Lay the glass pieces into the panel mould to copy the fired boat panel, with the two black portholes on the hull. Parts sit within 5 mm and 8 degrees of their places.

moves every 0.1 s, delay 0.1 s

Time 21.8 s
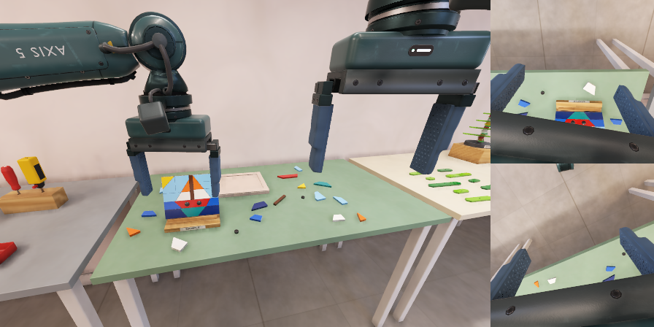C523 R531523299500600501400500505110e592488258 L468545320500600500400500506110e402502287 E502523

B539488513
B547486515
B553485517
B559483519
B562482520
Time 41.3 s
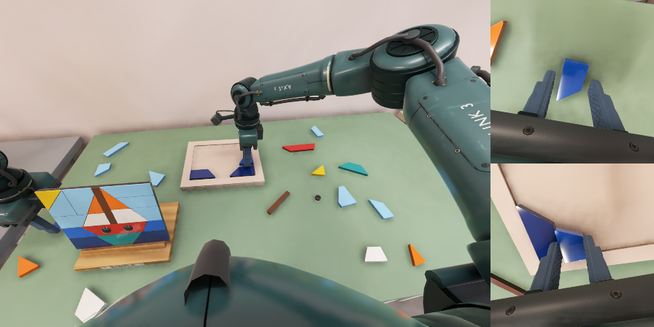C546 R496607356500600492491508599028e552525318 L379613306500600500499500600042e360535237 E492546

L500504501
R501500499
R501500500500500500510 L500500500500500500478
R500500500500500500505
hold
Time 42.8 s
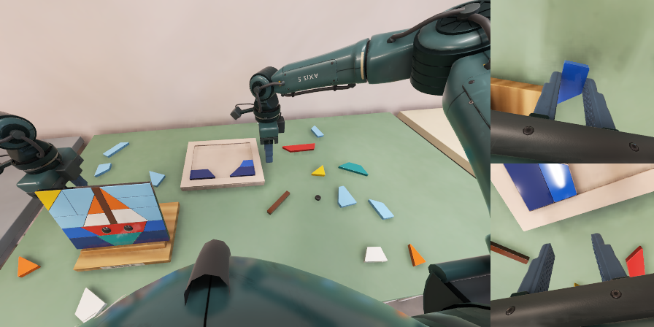C546 R516600355512599494503505600047e563518316 L393606321505600501495500600028e364531251 E492546

R556498499500509488500e530504493 L550498531501499499500
R557499499500509488500e529508493 L552498528
R556500499499509489500e526508493 L553498524
R556502499499509489500e527511492 L554499523500499500500
R556503499499509489500e522509493 L554499521500499501500
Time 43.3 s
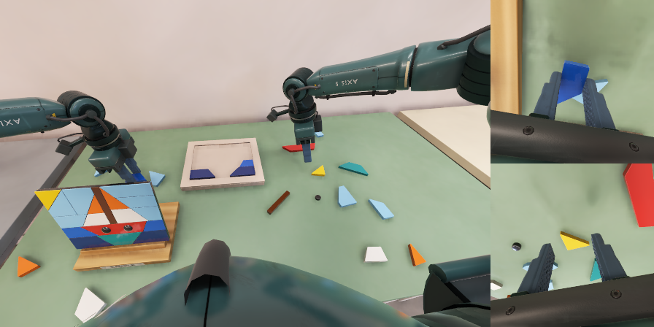C546 R546599355531595490521503598047e579520312 L420604336506600501493499600028e376528274 E492546

R556504499498509489500e518507493 L554499520500500502500
R556504499498509488500e518511493 L555500520500500503500
R554506499498508489500e516512494 L553500520500500503500
R548508499498508490500e511511496 L546500518500500502500
R541509500498507492500e506508498 L538502516500499501500
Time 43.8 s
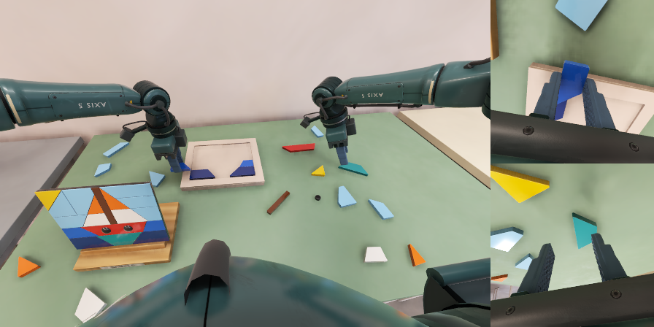C546 R575602354546587481537500593047e590526308 L448604347501600501493500600028e397527292 E492546

R528510500498504494500e503508499 L525504512500499501500
R517509500499502496500e501506500 L516505509
R508506499 L507504505
hold
L500500500
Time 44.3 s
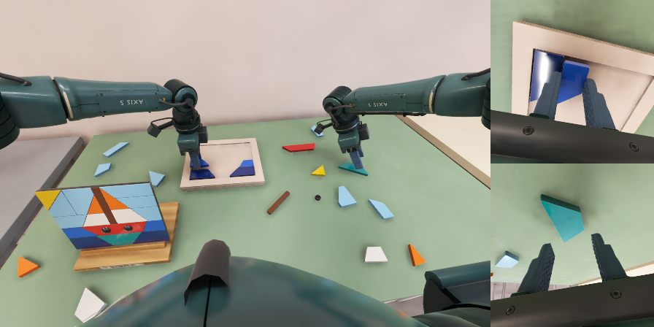C546 R587606354552582476542500591047e591529307 L458606352500600500492500600028e410529299 E492546

hold
R500500501 L500500500499500500500
R500503501 L500501500497500500500
R500507501e500507501 L500502501495501500500
R500509500e502510500 L501502501495501499500
R500510500e501509500 L501503501496500499500
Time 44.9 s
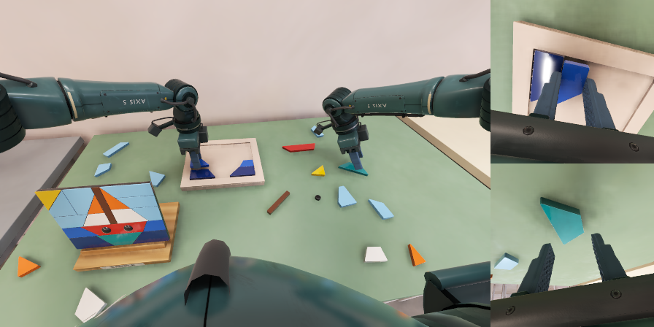C546 R587607354552582476542499591047e591531308 L458607352500600496492504600028e411531300 E492546

R500509500e500506500 L500506500
R499509500e498506502 L499509500
R500506500 L499507499
R500504500
L500501499
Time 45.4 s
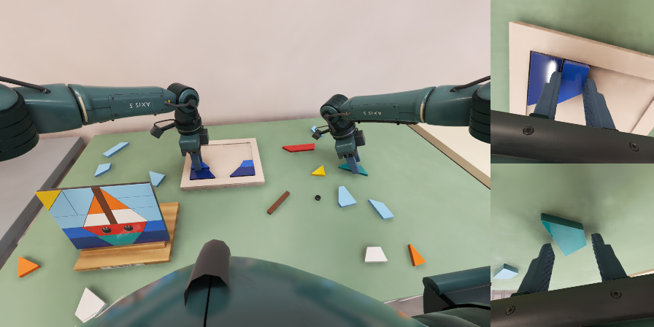C546 R587612354552582476542500591047e591534308 L458610352501600493492507599028e413533300 E492546

R500500500500500500479 L500501500500500500510
L500501500499500500505
L500500500
hold
R500499500 L500498500
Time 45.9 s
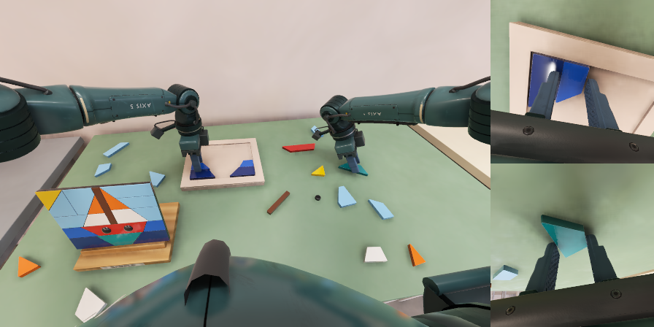C546 R587612354552582476542500591034e591535308 L458610352501600492492508599033e413533300 E492546

R500492500 L500492500
R498485500500501500500 L498485499501500500508
R487482499500509500500 L487481495500501501500
R473483498500518500500 L474480490
R459485497500527500500 L460480484500502501500
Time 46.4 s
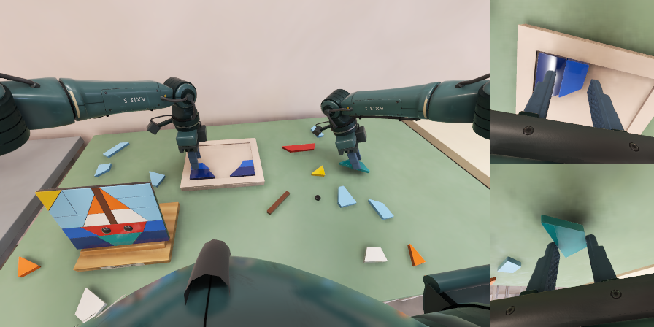C546 R584607354550582474547500588034e591533308 L456605351500600493493507599041e410530299 E492546

R449488496500534500500 L451479478501504502500
R444490496500539500500 L446479475501505503500
R443493496500539500500 L445481474500505503500
R442495495500540500500 L444482472500505503500
R442496495500540500500 L444484470501506502500e462490458
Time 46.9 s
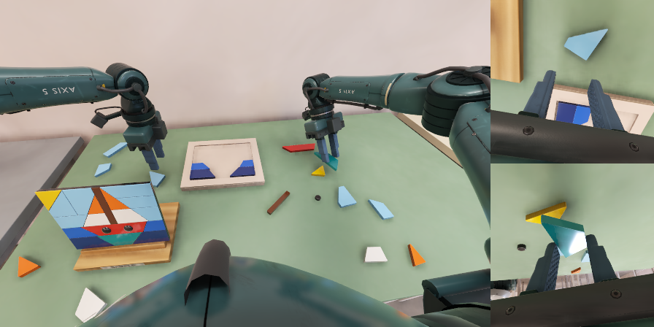C546 R559601352526582449589500545034e577536315 L431594340496600494499506600041e389523285 E492546

R443496495500540500500 L445486469501507503500e464494455
R444497496500539500500 L447488467501507503500e467500453
R444499496501538501500 L448491464501507504500
R444500495501538501500 L449495461502507504500
R445499495500539500500 L452499458502508505500
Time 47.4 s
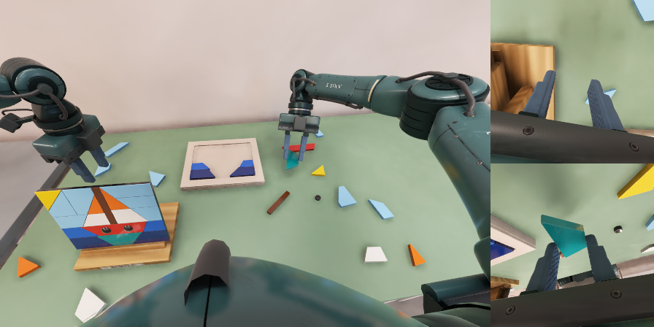C546 R528600350486582445597501475034e573538316 L402587323491600498511503599041e370521261 E492546

R445500495500539500500 L455504454502508505500
R445501496500538500500e508490496 L461511451501508505500
R446502496501538501500 L467517450501508505500
R447503496501537501500 L474524450502507506500
R450504496500535501500 L481529452502506506500
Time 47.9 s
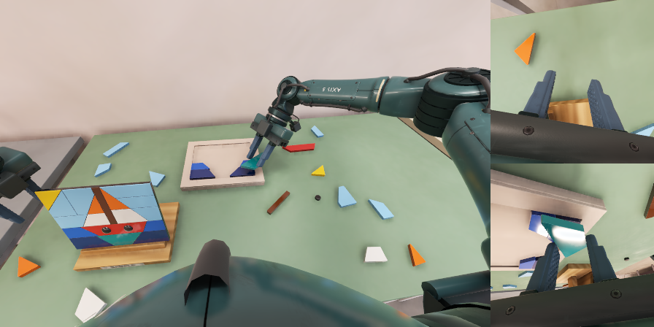C546 R502600348456582464564500423034e577536315 L382589302484599503524501597041e360535228 E492546

R458505497500529500500 L489531460501504505500
R466507497501524500500 L494530470500503504500
R478507499501516500500 L499523483500502502500
R487507499500510500500 L501517491500501501500
R494504500 L501509496
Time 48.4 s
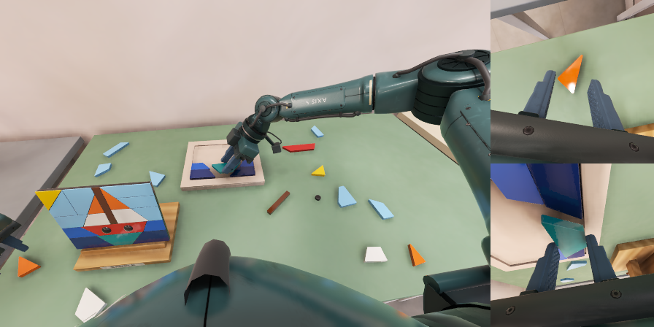C546 R478603346443582493513501401034e571530316 L375605281476597508533500594041e363547206 E492546

L500503499
hold
hold
R499502500 L500503500
R499503500501500500500 L501507501
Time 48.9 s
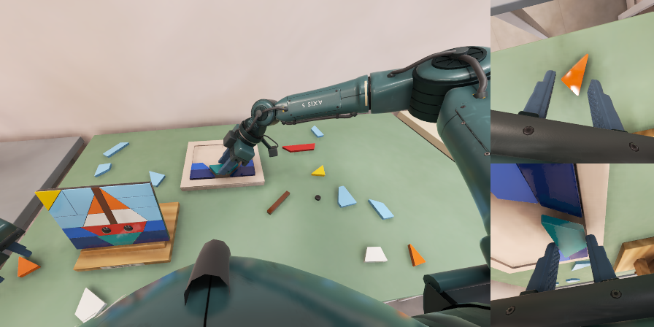C546 R477604346443582495509501400034e570530317 L375607280475597508533500594041e363547205 E492546

R499504500 L501510501
R499504500 L501510500501500500500
R500507499 L500510500
R500509499 L500509500e499496502
R500507500 L500506500e499495503
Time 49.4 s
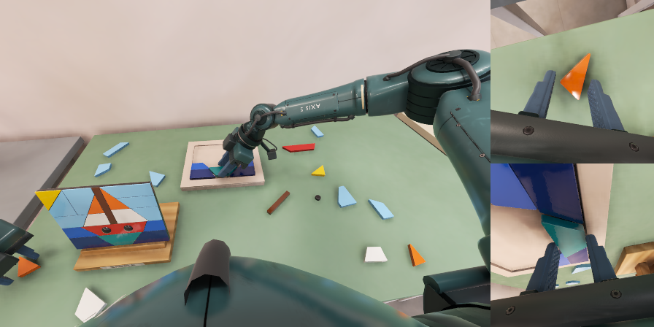C546 R476607346443582496509501400034e569531317 L376612280476597509533499594041e363546206 E492546

R500503500 L500504500
R501501500
R501501500500500500510 L500501500500500500479
R501501500500500500505
hold
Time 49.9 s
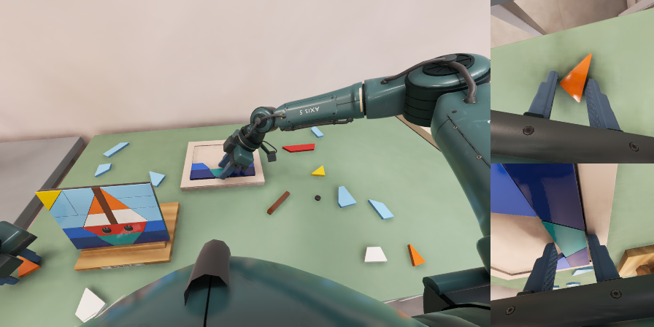C546 R476608346442582496509502400041e569532317 L376614280476597509533499594030e362545207 E492546

R500501500
R500500500 L500498500
R500493500 L500492500
R502486501500500499503 L500484501500500499490
R513482506501500495500 L500475506
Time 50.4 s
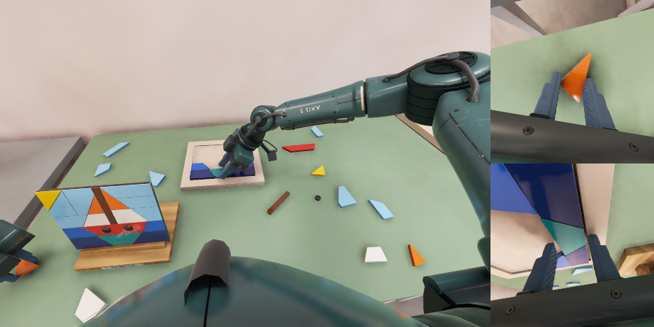C546 R476606346443582496509501400040e569531317 L376612280476597509533500594027e363545206 E492546

R525483512501500491500 L501467514499500498500
R535488517501500488500 L506462527498502497500
R540492520501499486500 L511460538498503495500
R542496521501499485500 L519465547498504494500
R542498521501499485500 L526471551498505494500
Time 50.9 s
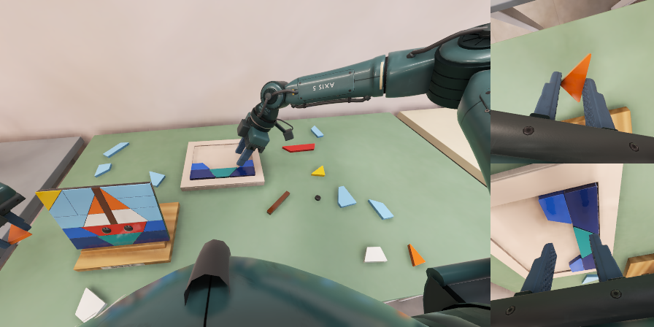C546 R492600354459591497510501401042e572523315 L379594293482598507536500593027e360541217 E492546

R543499521502499485500 L533480552498507495500
R543500521502499485500 L539487550498507496500e511474563
R543500521502500485500 L544493548499507497500e517476562
R542502521502500485500e499503501 L547498545499507499500e521481558
R543503521502499484500e501510502 L550503542500508499500e526486557
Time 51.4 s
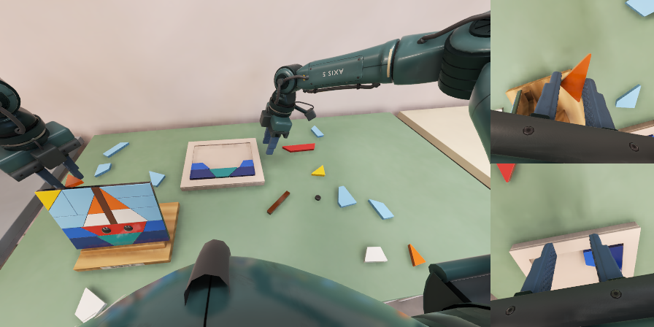C546 R515599364485599500511501401042e572519314 L398586319489599505547501588027e364527249 E492546

R544504521501499484500e500512503 L552505540500508500500
R544505521502499485500e497509504 L554508537501508500500
R542506521502499485500e498512503 L555510535501508501500
R540508520502499486500 L555512534501508501500
R536511517502500487500 L556513533502508502500
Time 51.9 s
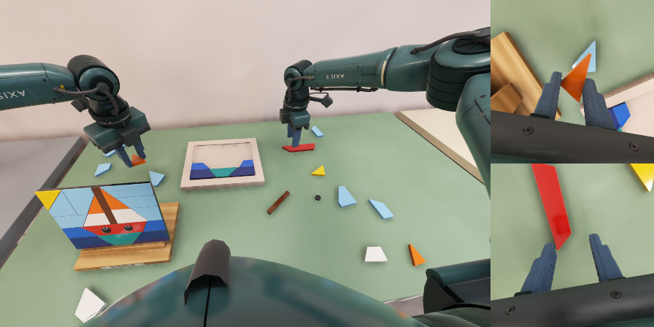C546 R538602375513599502513500401042e572524315 L426589339489599506559502581027e381522278 E492546

R526511513502500490500 L556514531503508502500
R515510508501500494500e498513502 L554514530503508503500
R507506504e502510500 L554515531503508503500
Re502505500 L555515532504508503500
L554515532505508503500
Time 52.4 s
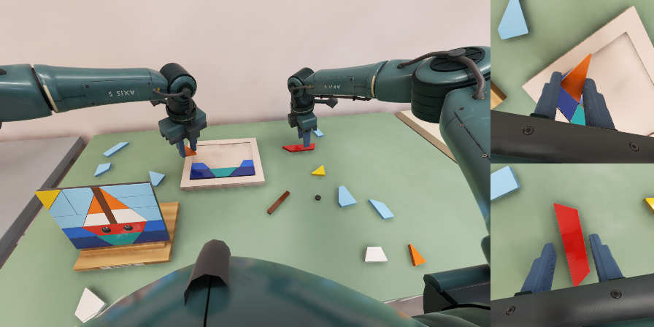C546 R548606380525597504513501401042e571530316 L456597355486598511570502571027e407526297 E492546

L550514531505508502500
L542513527504507502500
L532511523504506502500
L521510516503504501500
L513508510502502500500
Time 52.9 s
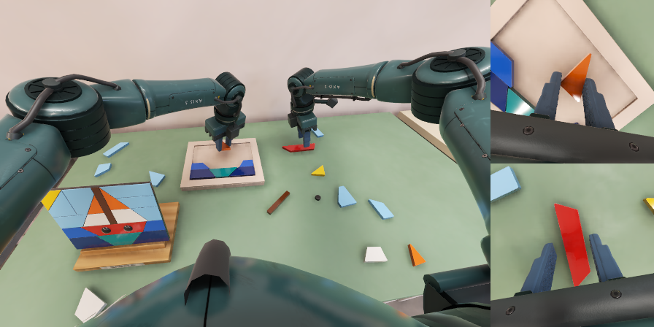C546 R548606380525597504513501401042e571530316 L479604369484597519578500562027e436535304 E492546

L505505505
hold
hold
hold
hold
R500506500 L500503500
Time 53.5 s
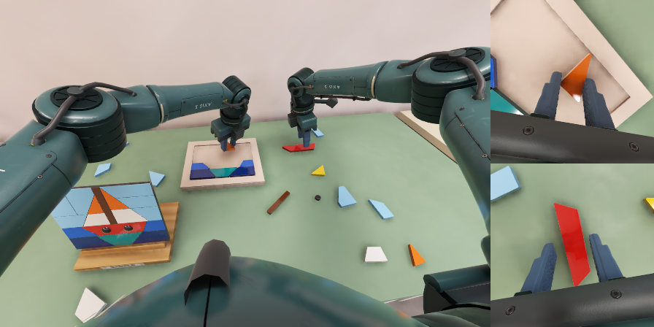C546 R548606380525597504513501401042e571530316 L481606371485597521579500561027e441537304 E492546

R500511500 L500506500
R500514500 L500509500
R500512501 L500510501500501500500
R500509500 L500508500
R500506500 L500504500
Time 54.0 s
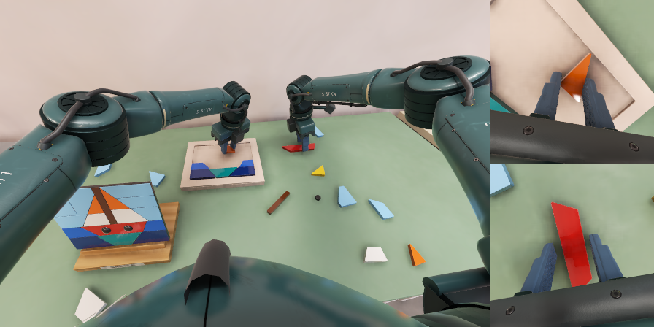C546 R548612380525597504513501401042e570533317 L481610371485597521579500561027e441539304 E492546

hold
R500501500500500500478 L500500500500500500510
L500500500500500500506
hold
hold
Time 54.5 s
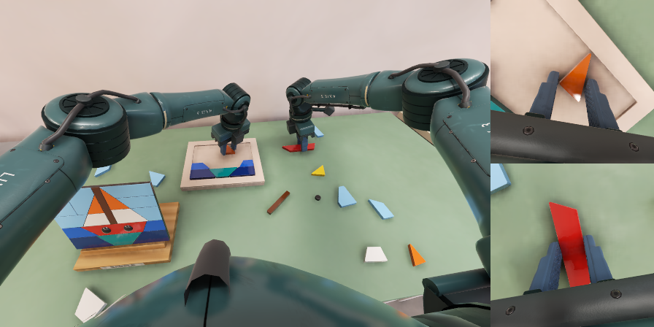C546 R548613380525597504513501401028e570534317 L481610371485597521579500561033e441540304 E492546

R500498500 L500499500
R500492500 L501492500
R498484500 L499485499499500500521
R488480495 L489481494498501499500
R475479490 L477482488498502498500
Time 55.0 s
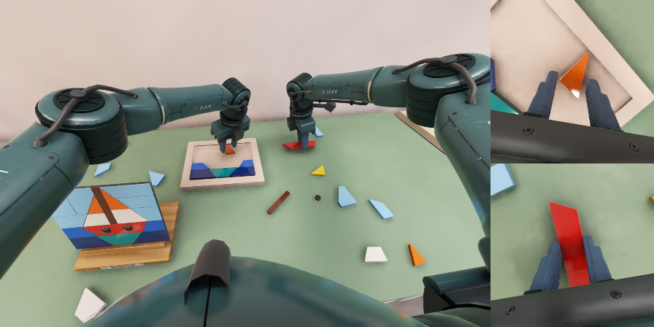C546 R547609380525597504513501401028e570532317 L481606370485597520580500561040e441538304 E492546

R459481485500501499500 L464486483497503497500
R449485480 L458491479495504497500
R441489477500501500500 L455495478494504496500
R437491475 L455498477494505496500
R436495475499502500500 L454501477494505497500
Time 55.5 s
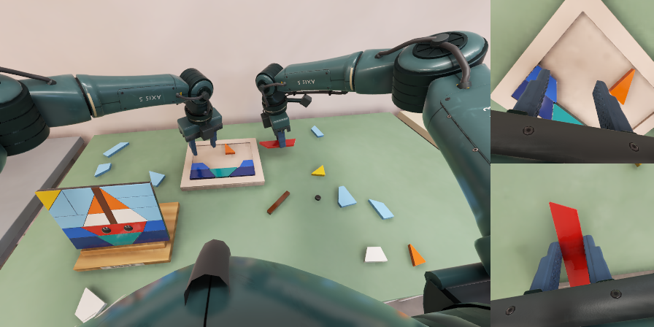C546 R526601372525597504512501401028e562526318 L463601362491599514583500556054e416532301 E492546

R436498475 L454503477494505497500e457498480
R438501476500501500500 L454505477494504497500e460499478
R442503477500501501500 L455507478494504497500e463503477
R451507480500501501500 L460510480495504497500e469506479
R462508485 L466512483496503498500e476505482
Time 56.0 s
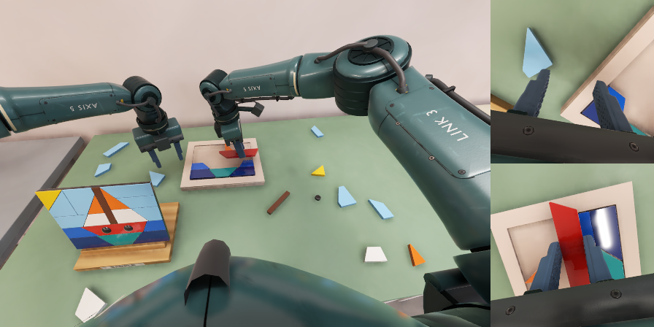C546 R490601358525597502509500400028e539527318 L436603349498600504588500548054e393532291 E492546

R475510490 L477513488497502499500
R484509494 L486511492498502499500
R493506498 L494507497
L498503499499500500500
hold
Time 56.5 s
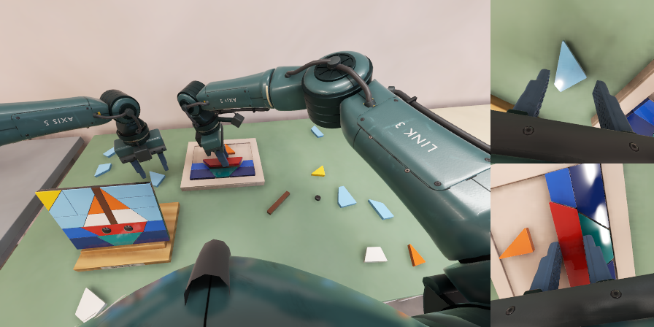C546 R480605354525597502509500400028e529531316 L427608344501600500589499545054e385534284 E492546

hold
R500500502497500499500 L500503500
R500501502495500499500 L500506500
R500503502495500499500 L500509500
R500503501496500500500 L500510500
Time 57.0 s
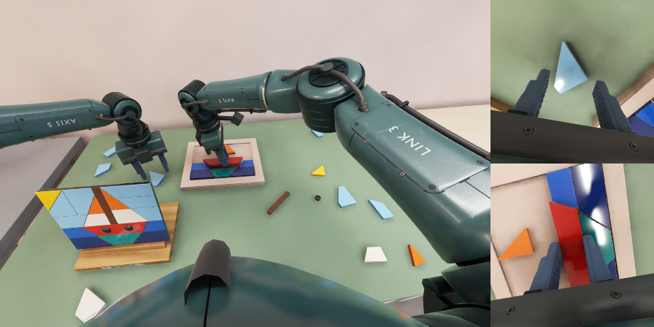C546 R480605355526597498509495401028e527533316 L427610344500600500589500545054e386535285 E492546

R500506500 L500510500
R501508500 L500509500
R501507500 L500506501
R500503499 L500504501
hold
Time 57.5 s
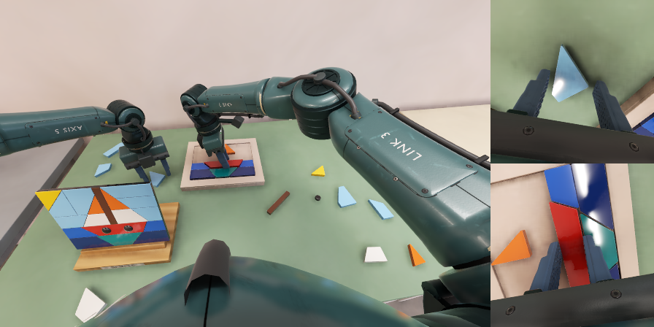C546 R480608355526597495509493401028e525536315 L427614344500600499589500545054e386537285 E492546

R500500499500500500510 L500500500500500500479
R500500500500500500505
hold
L500500500
R500499500 L500499500
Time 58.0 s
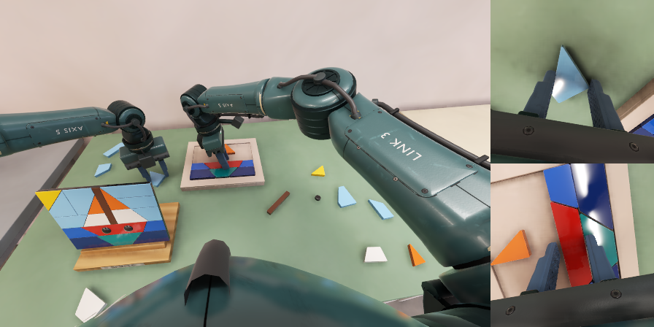C546 R480608355526597495509493401033e525536315 L427615344500600500589500545041e386537285 E492546

R500492500 L500492500
R502485499500500499540 L501484500500501500490
R513483496500499498500 L506479504500506500500
R527484493501499496500 L512479508500512500500
R543488489502498493500 L517482512500517500500
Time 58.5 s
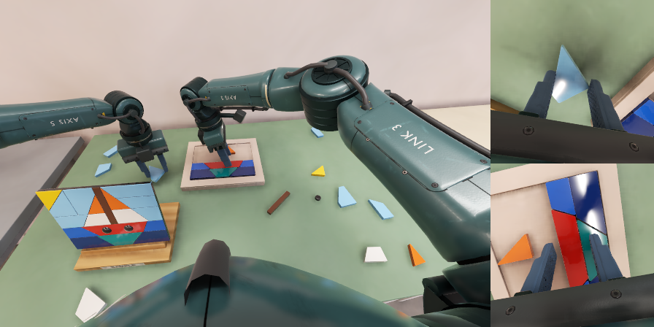C546 R484603353528596496510493401046e528533316 L429608345501600500592500540040e387535286 E492546

R552492485502497491500e541473503 L518486514500519500500
R558495483502497491500 L518490514500520500500
R558497484502497491500 L519493514500520500500
R559498484502497490500 L519495514501520500500
R559499484503497490500 L519496514501520500500
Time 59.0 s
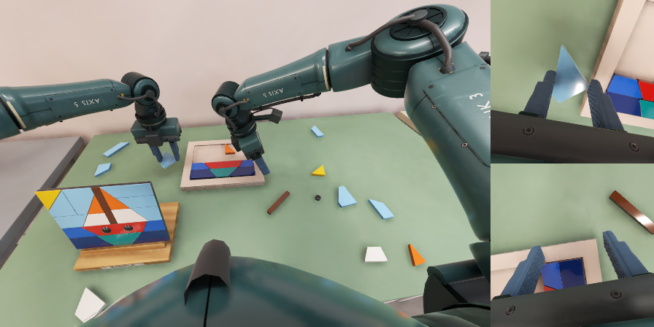C546 R509599346541591502513496401073e550520317 L438602352500600499600500509040e395533292 E492546

R560500483503497490500 L518497514500520500500
R559502483503497490500e539494492 L519498514500520500500
R559503483502496490500e542502492 L519500514500519500500
R558503483502496490500e545511491 L518501514501519500500
R558505483503497490500e546514488 L518502514501519500500
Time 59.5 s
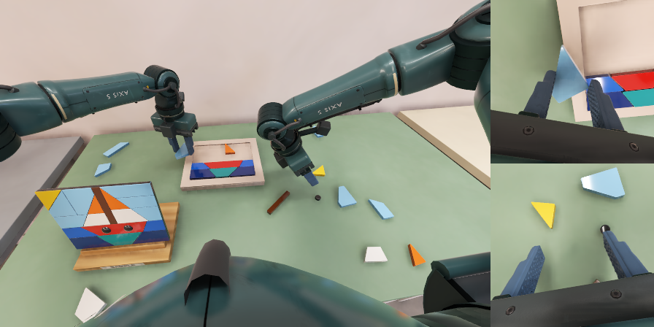C546 R543600336557581510520498402073e571515313 L449601360500600499595500470040e406535298 E492546

R556507484504497491500e544516485 L517504514500519500500
R549508486503497492500e538516485 L517506513500519500500
R540508489502498493500e533518486 L517507512500518500500
R527509492501499495500e520515491 L513510510501514500500
R516509495501500497500e514513494 L509511507501509500500
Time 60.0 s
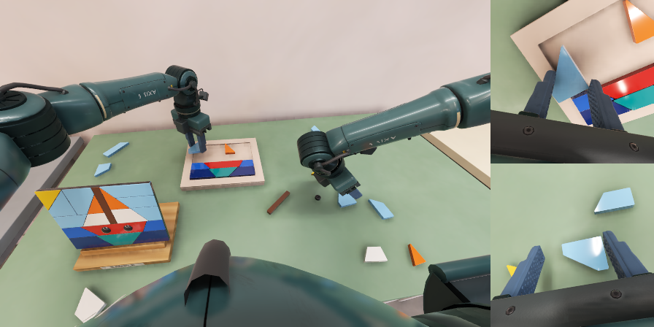C546 R568603329567572517524501403073e592523306 L457604366500600499580500440040e419538302 E492546

R507505498 L503507503500504500500
hold
L500500500
hold
R500501500
R500506500 L500502501
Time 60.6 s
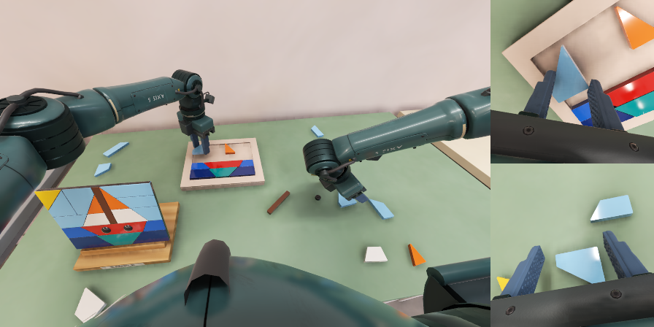C546 R571605328568571518524501403073e596527304 L459606368500600499576500435040e423540303 E492546

R499511500 L501504502
R499513500 L501508501
R499512500e500511502 L500510500
R500509500e502513500 L499508500
R500505500e503510499 L499504500
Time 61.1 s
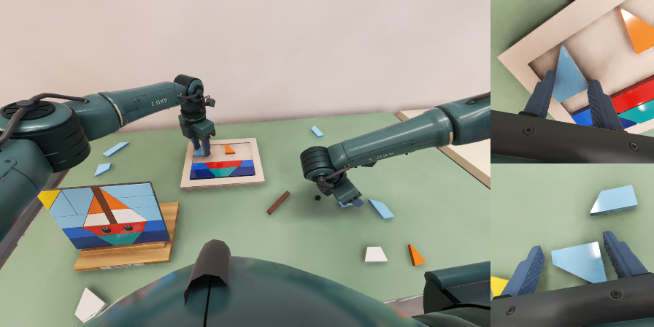C546 R571610328569571518524501403073e595530305 L459609368500600499576500435040e424542303 E492546

R500502500
R500501500500500500479 L500500500501501500510
L500500500500501500506
R500500500 L500500500500500500500
L500500500
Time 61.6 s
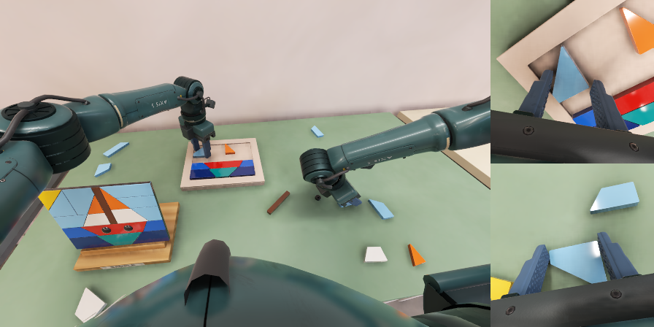C546 R571612328569571518524501403060e596533305 L459610368500600500576500435046e424542303 E492546

R500498499 L500499500
R500492500 L500492500
R498485501500498500490 L498485500500499500500
R489483505500490501500 L487481498501496499503
R478484511499480502500 L474482496502492499500
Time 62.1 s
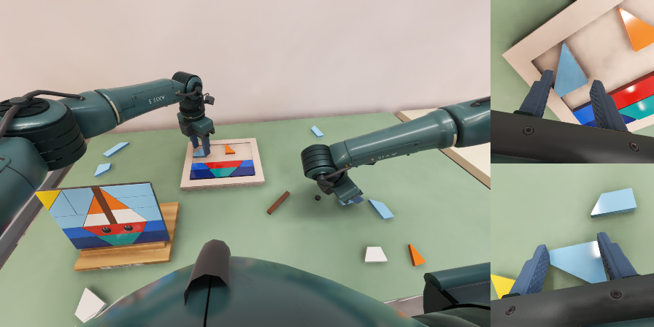C546 R570608329568571519527501404060e596532304 L458606368500600500577500436046e423541303 E492546

R466487518498470503500 L464487494503488498500
R457490523498463504500e492486503 L460492494503487498500
R451492526497459504500e495490502 L459495493503486498500
R448494527497457503500e501499500 L459497493503486498500
R447495528497456503500e501500499 L458498494503486498500
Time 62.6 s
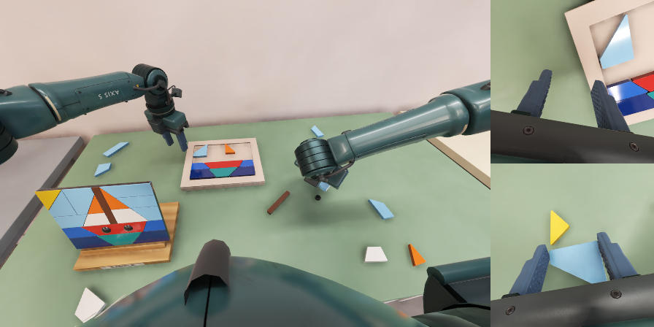C546 R552602338545575548573500431060e594526305 L441601365503600505588500452049e404536297 E492546

R447496527497456502500e500495499 L458499494503487499500
R446497526497456501500e497493500 L458499493503487499500e471495481
R446498525498456501500e495494502 L458500493504486499500
R446498525498456501500e491494504 L457501493504486499500
R447498524499458500500e488500507 L457502493504486499500
